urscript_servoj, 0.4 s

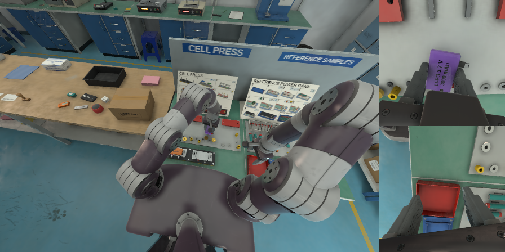R joints 24 6 30 130 0 14 52, 280 -286 990, 0 0 -100, 97 26 0, 67. L joints -30 59 5 83 1 32 17, 469 -53 888, 1 -2 -100, -21 -98 2, 45. Torso joints 780. Base. Camera 11 9 1641, 52 9 -85, 16 -99 0
servoj([0.4137, 0.1079, 0.5193, 2.2717, -0.0074, 0.2358, 0.9020]) # right
rq_move(72) # right
servoj([-0.5295, 1.0344, 0.0861, 1.4537, 0.0210, 0.5498, 0.2986]) # left
rq_move(132) # left
set_torso([0.780])
set_base([0.000, 0.000, 0.0000])

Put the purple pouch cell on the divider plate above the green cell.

servoj([-0.5544, 0.8799, 0.1757, 1.6603, 0.0812, 0.4588, -0.4087]) # left
rq_move(142) # left
set_base([0.000, 0.000, 0.0004])
